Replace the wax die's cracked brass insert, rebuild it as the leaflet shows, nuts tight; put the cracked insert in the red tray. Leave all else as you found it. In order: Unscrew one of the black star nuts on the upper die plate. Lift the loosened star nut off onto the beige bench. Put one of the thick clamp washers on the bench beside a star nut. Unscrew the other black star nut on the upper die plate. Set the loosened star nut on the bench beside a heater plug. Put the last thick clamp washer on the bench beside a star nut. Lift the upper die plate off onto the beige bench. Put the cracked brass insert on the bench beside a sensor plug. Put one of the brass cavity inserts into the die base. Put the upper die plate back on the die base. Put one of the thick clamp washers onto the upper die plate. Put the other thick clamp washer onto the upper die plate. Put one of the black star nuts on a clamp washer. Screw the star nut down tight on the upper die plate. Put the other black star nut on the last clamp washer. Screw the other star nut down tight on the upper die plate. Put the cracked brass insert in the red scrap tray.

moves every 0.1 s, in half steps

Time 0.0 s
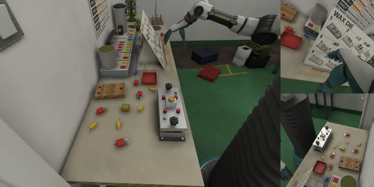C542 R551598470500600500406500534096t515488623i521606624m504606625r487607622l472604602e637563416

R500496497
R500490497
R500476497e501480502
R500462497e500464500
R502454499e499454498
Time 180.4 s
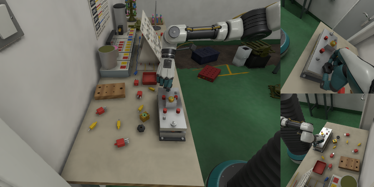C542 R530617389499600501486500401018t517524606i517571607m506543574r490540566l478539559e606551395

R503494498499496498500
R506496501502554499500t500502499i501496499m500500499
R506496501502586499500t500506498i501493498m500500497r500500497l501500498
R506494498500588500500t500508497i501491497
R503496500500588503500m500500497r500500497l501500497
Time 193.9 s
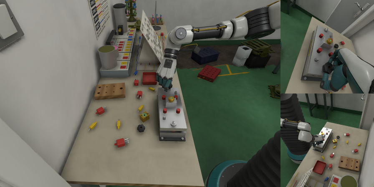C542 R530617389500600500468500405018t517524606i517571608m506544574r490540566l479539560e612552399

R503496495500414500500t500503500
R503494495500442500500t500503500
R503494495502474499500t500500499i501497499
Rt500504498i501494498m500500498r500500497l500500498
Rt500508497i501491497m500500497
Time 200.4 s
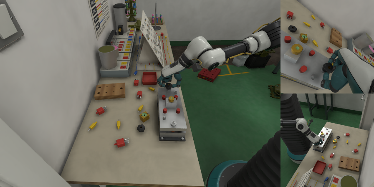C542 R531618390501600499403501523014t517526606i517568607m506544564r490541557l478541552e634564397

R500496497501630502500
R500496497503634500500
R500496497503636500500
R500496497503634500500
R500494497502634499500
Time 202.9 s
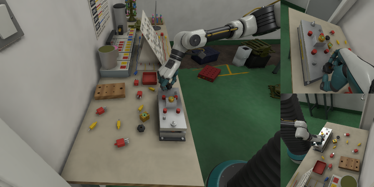C542 R531618390501600501434501425020t516522607i517571607m506544574r490540565l479539559e622551406

R499494496498414501500t501503500i500501500
R502496496500414500500i500501500
R502496496500412500500t501502500
R503496495500420500500t500502500
R502494493499450498500t499499500i500499500
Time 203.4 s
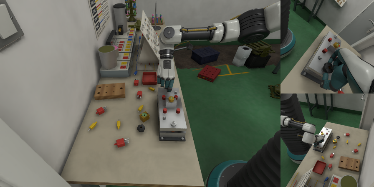C542 R530618389499600500499500400018t518525607i517572608m506544574r490540565l479539559e601551391

R502494496502480499500t500503498i501495498m500500498r500500499l500501499
Rt500507497i501492497m500500497r500500497l501500498
Rt500508497i501492497m500500497l501500497
R504496499t500508498m500500497r500500497l501500497
Rm500500497r500500497
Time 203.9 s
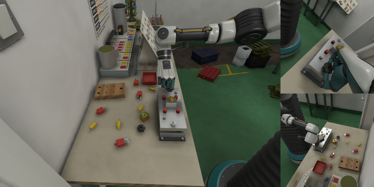C542 R530618389500600500508500400015t517526606i517569606m506544571r491540562l479539556e597549388

Ri501493498m500500497l500500498
R506496498t501508497m500500497r499500497l500500498
Rm500500497l500500498
R506496498t501509497i501492498m500500497r500501497l500501498
Rm500500497l500501498
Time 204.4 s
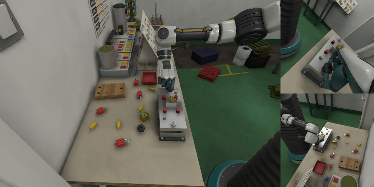C542 R530618389500600500508500400015t517526606i517568607m506544566r490540559l479539553e597550388

Rm500500497r500501498
Rm500501498r499501499l500501499
R506496501502524499500
R506498501502558499500
R506496501501584502500r500501499l500501499
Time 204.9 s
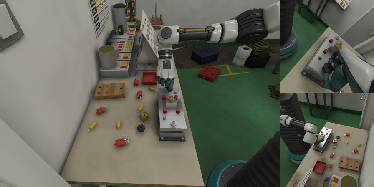C542 R530618389501600501493501400015t517526606i517568607m506545563r490542557l478541551e603551392

R506496501500590503500
R506496501498588501500
R504496499498588501500
R504496499500584500500
R504496499501580502500
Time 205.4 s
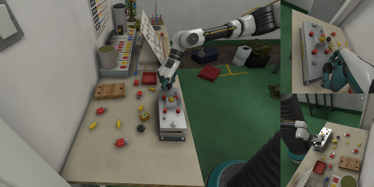C542 R531618389501600500428501431015t516527606i517569607m506545563r490542556l478542551e624551407

R503496498500578503500
R503496498500578503500
R503496498500580503500
R503496498501582502500
R503496498501588502500
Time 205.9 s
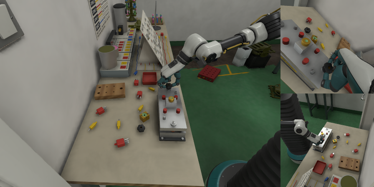C542 R531618389500600499401500489015t516527607i517569607m506545563r490542556l478542551e634558404

R503496498503602500500
R503496498503616500500
R503496498500626500500
R503498498500632500500
R502498499502634499500
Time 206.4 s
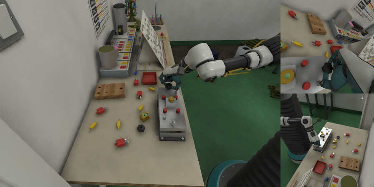C542 R531618389500600498433501575015t517527607i517568607m506545563r490542556l478542551e629572381

R502496499503634498500
R502496499503634498500
R503496498502630499500t501507498i501494498r500501500
R502496499502588499500t500503499i500498499
R503494500502532499500t500499500i500501500r500499500
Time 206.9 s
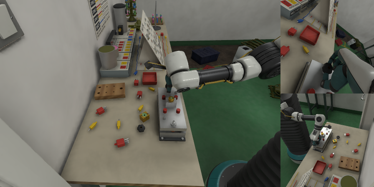C542 R531618389499600500528501596016t517526607i517568607m506545563r490543556l478542551e606568361

R503496500502462499500t500497500i500503500r500499500
R502496503500412500500t500495501i499505500
R502496503500382500500t499494500i499506500m500499504r500499502l500499501
R501494502500370500500t499495500i499504500m500500506r500499506l501498505
R500496500501366502500m500500506r500500505l500498504
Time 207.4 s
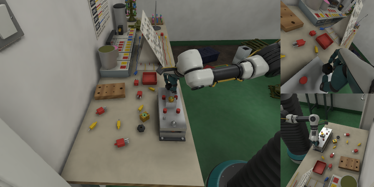C542 R532618389501600500464501593025t516519607i516574607m506544567r490541558l478541552e621574371

R499496498501364502500t500500499m500500506r500499504l501499506
R499496498498366501500m500499505r500500502
R499494496498370501500m500499504r500500502l501500504
R499494496498384501500r500500502l500500502
R499494496498402501500r500500502
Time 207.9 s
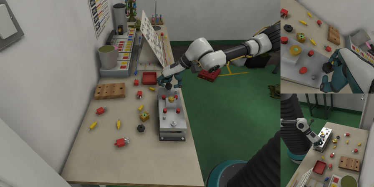C542 R531618390501600501401501513025t516519606i516575607m506543574r490541563l479539559e635563399

R498494497498412501500r500500502l500500501
R498494497498418501500r500500502
R496494498498420501500
R496494498498422501500
R499496498498422501500t501504500i501495500
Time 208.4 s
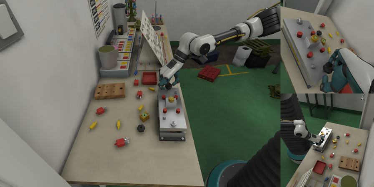C542 R531618390501600501415501447025t516519606i516575607m506543574r490541566l479539560e628552408

R499494496498420501500
R499494496500416500500
R499494496499414498500t500502500i500501500
R500496497499412498500
R502496496500410500500t500502500
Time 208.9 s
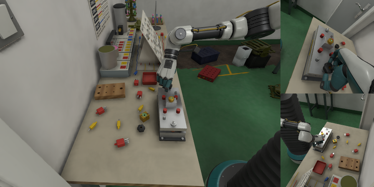C542 R530618389500600500469500405019t517523606i517572607m506543574r490541566l479539560e611552399

R502496493500416500500t501503500
R502494493500444500500
Rt501503500
Rt499500500i500498500
Rt499503499i500495499m500500498r500500498l500500498
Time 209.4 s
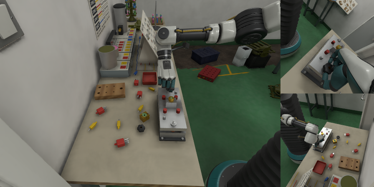C542 R530618389500600499508499400018t518525607i517572607m506543574r490541566l479539560e598550388

Rt499507497i501492497m500500497r500500497l501500497
R503496498t500508497i501492497m500500497
R503496498502502499500t500510497i501492497m500500497r500500497l501501497
R502494499500510500500t501515494i502487495m500500497r500500497
R502496499500526500500t501517493i503486494m500500497l500500498
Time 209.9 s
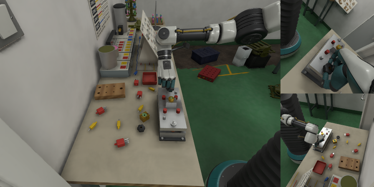C542 R531618389500600500506500400015t518526606i517569606m506543570r490541562l479540556e598550389

R503496500501552502500t501518493i503483493m500500497r500500497l500500498
R503496500503570500500t501519492m500500497l500500498
R503496500501580502500m500500497r500501497l500501498
R500494500500584500500m500500497l500501498
R500496500500584500500
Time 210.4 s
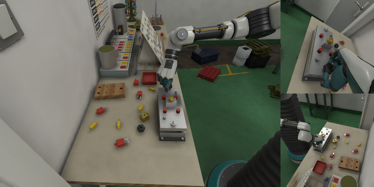C542 R531618389500600501453501412013t517528606i517568607m506543565r490541558l479541553e617552403

R500496500500582500500t502518492i503483492m500501498r499501498l500501498
R500496500500580503500
R500496500500578503500
R500496500498576501500
R500494500500576500500
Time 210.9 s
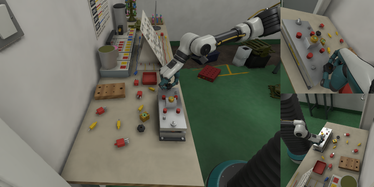C542 R531618389500600500408500460014t518528606i517568607m506544563r490542556l478542551e631553408

R500494500500578500500
R501494502501582502500
R501496502501584502500
R501496502500584500500
R501496502500584500500
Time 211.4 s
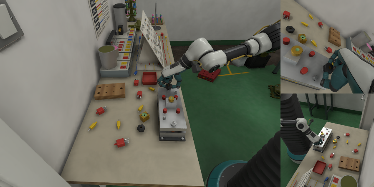C542 R531618389500600499403500526014t518528606i517568607m506544563r490542556l478542551e635565396

R502494503502584499500
R504494502502584499500
R503494500502584499500
R503494500502584499500
R503494500502582499500
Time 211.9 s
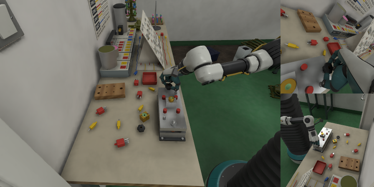C542 R531618389500600500442500582014t514527606i517568607m506544563r490542556l478542551e627573377

R503494500502566499500
R503494500502548499500
R502494499500534500500
R503494500500528500500t506519492m500501500r500501500
R503494500500528500500
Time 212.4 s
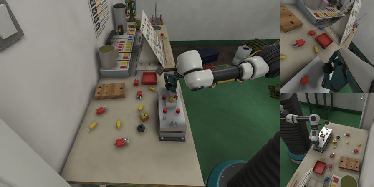C542 R531618389500600500479500598014t514527606i517567607m506545563r490542556l478542551e618573368

R503494500500528500500
R503494500500528500500
R503494500500528500500
R503494500500528500500
R503494500500528500500
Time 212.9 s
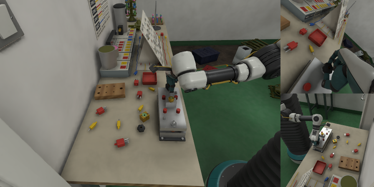C542 R531618389500600500502500600014t515527606i517567607m506545563r490543556l478542551e613572364

R503494500500528500500
R503494500500528500500
R503494500500520500500
R504496499500494500500t508519492
hold
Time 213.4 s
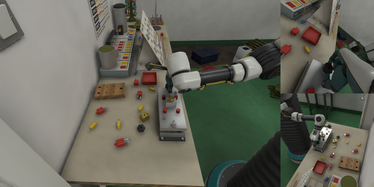C542 R531618389500600500516500599014t514527606i517567607m506545563r490543556l478542551e609570362

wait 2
R502496499500502500500
Rt505514495i502489495
Rt501504499i500496499
Rt500499500i500501500
Rt500496501i500503500
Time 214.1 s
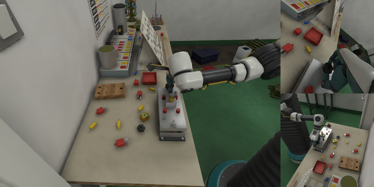C542 R532618389500600500512500599016t515526607i517569607m506545563r490543556l478542551e610570362

Rt500495500i499505500m500500501
Rt500491500i499508500m500499505r500498503l500499501
R502496499m500500506r500498506l501498505
Rt501496500i500503500m500500506r500499505l500498504
Rm500500505r500500503l501499506
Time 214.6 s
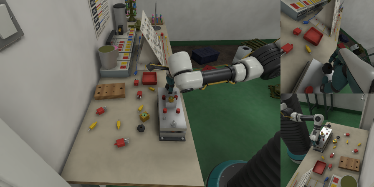C542 R532618389500600500513500599029t515517607i516577607m506545569r490541561l478540555e610570362

Rt501501500m500499505r500500502l500499504
R502494499r500500502l501499504
R502482499r500500502l500500502
R502464496r500500502
R504436489500496500500r500500502
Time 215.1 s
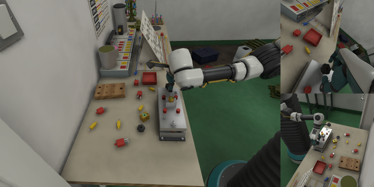C542 R531614388499600500513500599027t516518607i516576607m506544574r490541564l478539559e610570363

R503410478500490500500m500500501
R502394458500482500500
R498396436500476500500r500499501
R488416413500466500500
R471444401500458500500
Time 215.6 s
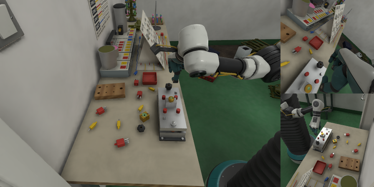C542 R530592375499600500493500600027t516518607i516576607m506544574r490540566l478539559e608570358

R448478396502450499500
R429506400502442499500
R416532413500434500500
R412550424498428501500
R415566437498422501500
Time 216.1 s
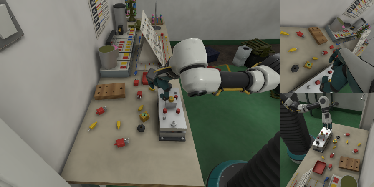C542 R511598353501600500444500583027t516518607i516576607m506544575r490540566l478539559e604568342

R422578447498420501500
R436586461498418501500
R451590470500418503500
R465590482498420504500
R477582487498428504500
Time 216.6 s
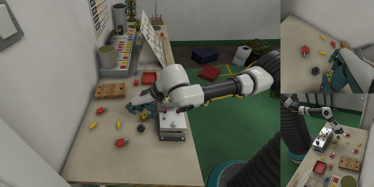C542 R497619345501600500404501529027t516518607i517576607m506544575r490540566l478539559e601566343

R488564494497444502500
R495542497498464501500
R500520500498482501500
hold
hold
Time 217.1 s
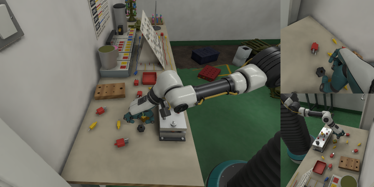C542 R496627345500600500400500506027t516518607i516576607m506544575r490540566l478539559e599565346

hold
hold
hold
R502498499
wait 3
R503508498500498500500
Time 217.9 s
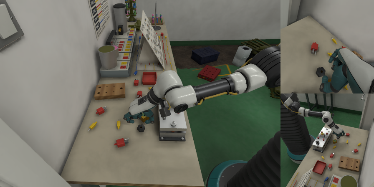C542 R496627345500600500400500507027t516518607i516576607m506544575r490540566l478539559e599565346

R505522496
R506538498501498502500
R505542496501498502500t500505500i500494500
R504536499t501505500i501490501
R503524498i500495500
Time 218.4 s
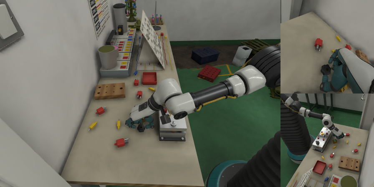C542 R496636344500600500400500505021t516521607i517571608m506544575r490540566l478539559e597563344

Ri501495500
R502500499
Rt500501500
Rt500501499i500499499
Rt500505498i500496498m500500497r500501498l501500498
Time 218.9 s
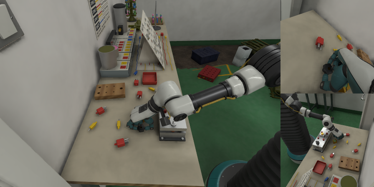C542 R496637344500600500400500505018t517523607i518567608m506544575r490540566l478539559e596563344

Rt500508497i501492496r500500497
Rt500508498m500500497l501500497
R503494498t501509498i502490497m500500497r500500497
R503490498m500500497r500500497l501500498
R504474499500492500500m500500497r500500497l501500498
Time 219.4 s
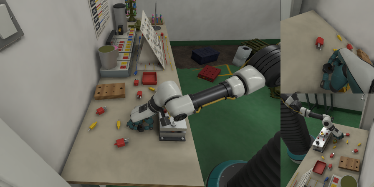C542 R496637344500600500400500505015t517525606i518566607m506544570r490540562l479539556e596563344

R506454498500480500500m500500497r500500497l500500498
R513430497500460500500
R525416496500440500500i501490496m500500497r500501497l500500498
R542410492500426500500
R559416487500418500500m500500497l500501498
